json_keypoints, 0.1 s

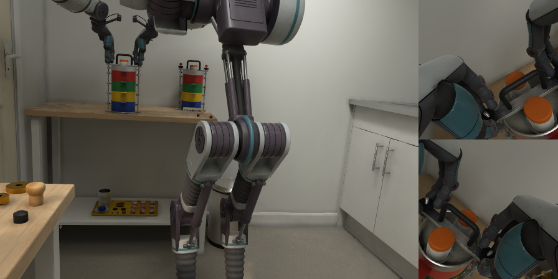R 684 227 1039, 3 10 -99, 99 15 5, 17, tips 22 39 153, 34 77 154, 8 76 153. L 699 375 1039, 3 -8 -100, -99 16 -5, 17, tips 22 -38 153, 33 -75 154, 9 -77 154. Base. Camera -1094 407 1023, 93 -30 -20, -29 -95 7
{"right": {"points": [680.3, 215.7, 1158.1, 666.1, 224.5, 1037.8, 702.3, 230.2, 1039.6], "thumb": [21.9, 39.4, 153.0], "index": [34.1, 76.6, 154.4], "middle": [8.1, 76.3, 153.4]}, "left": {"points": [695.2, 385.2, 1158.4, 681.0, 378.0, 1038.0, 717.8, 372.0, 1039.8], "thumb": [21.7, -38.3, 152.9], "index": [33.2, -74.9, 154.3], "middle": [9.0, -76.9, 154.4]}, "base": [0.0, 0.0, 0.000]}

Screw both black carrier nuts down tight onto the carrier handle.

{"right": {"points": [677.3, 218.7, 1158.2, 673.0, 229.1, 1038.2, 694.8, 226.6, 1039.3], "thumb": [23.0, 56.5, 147.9], "index": [32.1, 66.5, 151.5], "middle": [8.1, 69.3, 150.4]}, "left": {"points": [697.5, 387.6, 1157.4, 688.7, 380.1, 1037.4, 709.1, 371.3, 1038.5], "thumb": [21.7, -53.4, 148.9], "index": [32.2, -68.9, 152.3], "middle": [9.0, -67.9, 151.4]}, "base": [-0.1, 0.0, 0.000]}
